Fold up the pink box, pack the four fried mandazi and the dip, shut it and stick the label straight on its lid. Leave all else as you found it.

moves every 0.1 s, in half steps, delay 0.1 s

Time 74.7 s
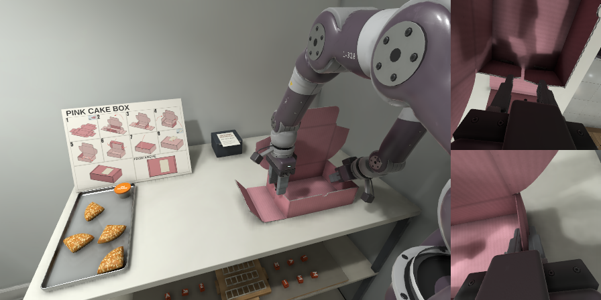C532 R598631412484576563597500525014e616521358 L541622389501600499526499404046e546510347

hold
hold
hold
hold
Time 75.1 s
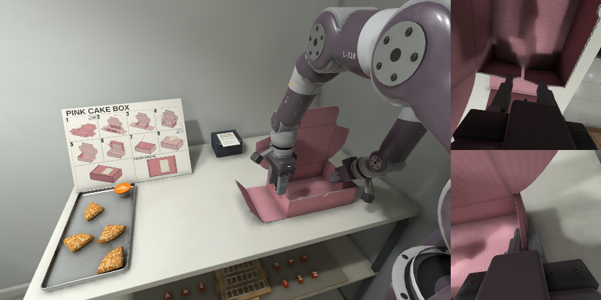C532 R598631412484576563597500525014e616521358 L541622389501600499526499404046e546510346

R502508501504500500504
R500516500
R500520500
R500524500
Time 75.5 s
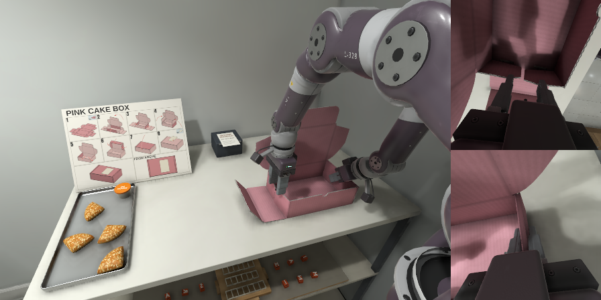C532 R598631412484575564597500525014e616521358 L541622389501600500526500404045e545510347

R500526500
hold
hold
hold
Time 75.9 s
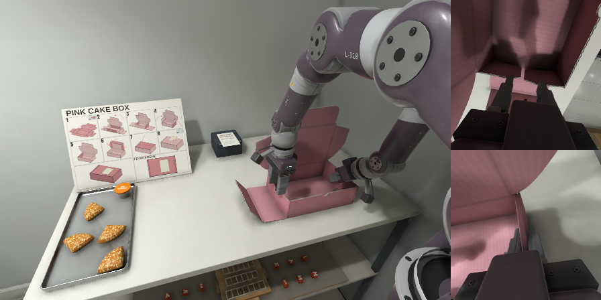C532 R598631412484575564597500524013e616522358 L541622389500600500526500404045e546510347

hold
hold
hold
hold
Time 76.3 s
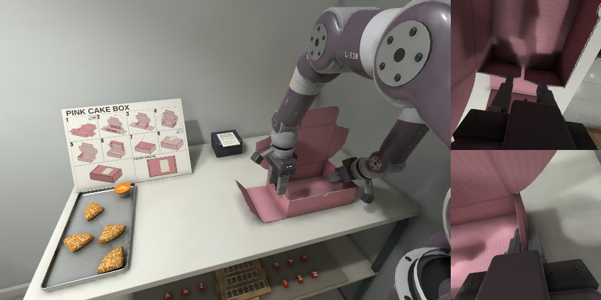C532 R598631412484575564597500524013e616522358 L541622389500600500526500404045e545510347

hold
R498524499502500501506
R498526499
hold
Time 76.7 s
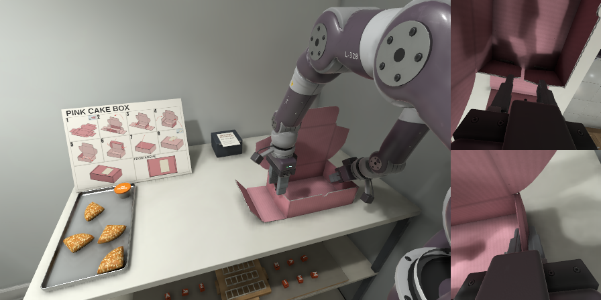C532 R598631412484575564597500524014e616522358 L541622389500600500526500404045e545510347

R498524499504500500506
hold
hold
R498524499
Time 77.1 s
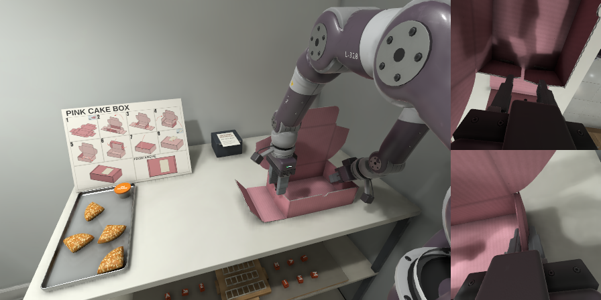C532 R598631412484576563597500524013e616522358 L541622389500600500526500403045e545510347

R498526499
hold
R498524499504500500507
hold
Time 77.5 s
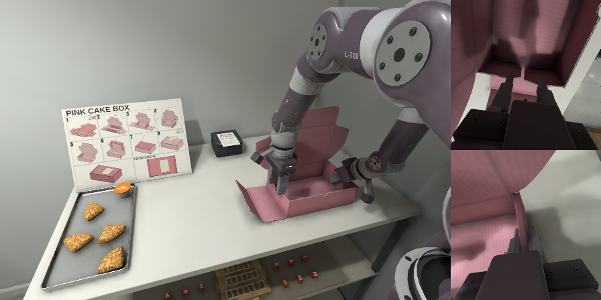C532 R598631412484576563597500524014e616522358 L541622389500600500526500403045e545510347

hold
R497524501
hold
hold
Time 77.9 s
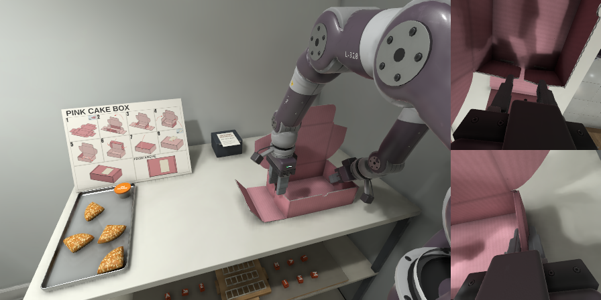C532 R598632412484576563597500524014e616522358 L541622389500600500526500403045e545510347

hold
R497524501506500502508
hold
R497526501
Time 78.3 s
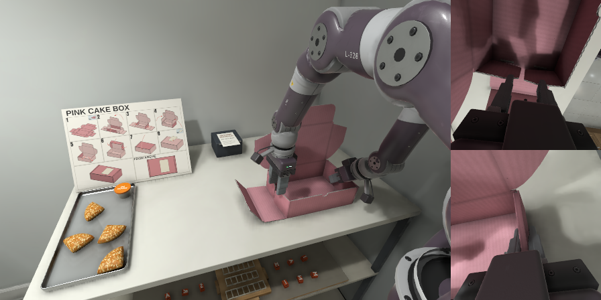C532 R598632412484576563597500524014e616522358 L541622389500600500526500403045e546510347

hold
hold
R499510502506500502490
R499498502
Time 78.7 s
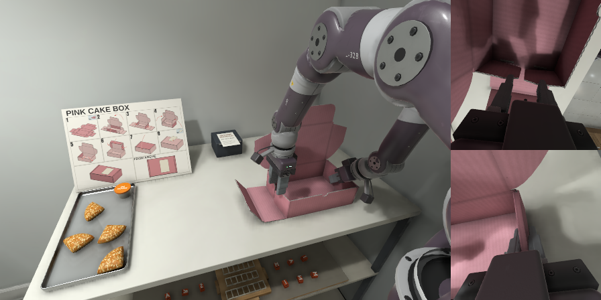C532 R598632412484576562597500524014e616522358 L541622389500600500526500403045e546510347

R497496501
hold
hold
R497496501
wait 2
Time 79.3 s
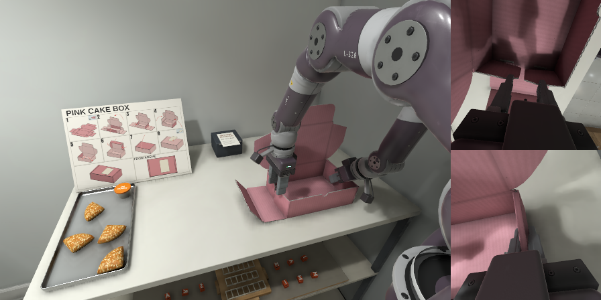C532 R598632412485577562597500524013e616521358 L541622389500600500526499403045e545509346

hold
R497508501508500503505
R497518501
R500520500507500500500
R500524500
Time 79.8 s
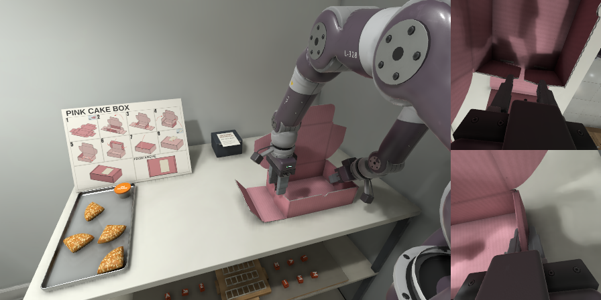C532 R598632412484576563597501524013e616522358 L541622389500600500526500403045e545510346

hold
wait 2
R500526500507500500507
hold
hold
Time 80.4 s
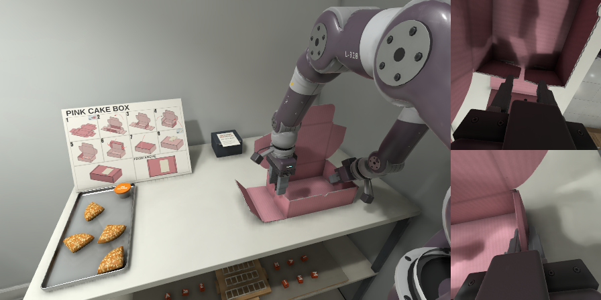C532 R598632412484576563597500524013e616522358 L541622389500600500526500403045e546510347

hold
hold
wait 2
R500526500506500502510
hold
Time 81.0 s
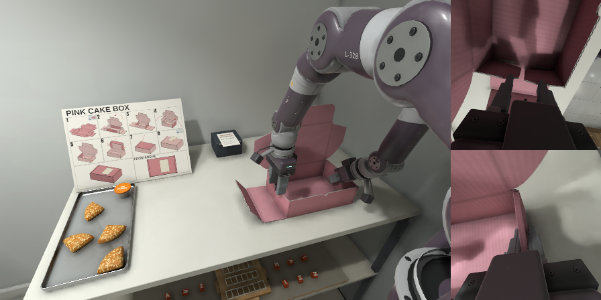C532 R598632412484576563597500524014e616522358 L541622389500600500526500403045e545510347

R500528500
hold
hold
hold
hold
